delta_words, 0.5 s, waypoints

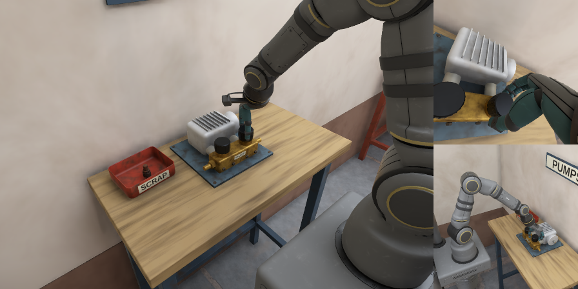R 73 419 637, 0 99 -14, -8 14 99, 44, tips 13 11 104, 17 67 105, 4 68 105. Base. Camera 1325, -1 59 81, 100 1 0

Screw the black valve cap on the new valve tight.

R right 1 up 1 away 1 tipaway 1 ccw 53 close 1t500500500i500500500m500500500 B500500500
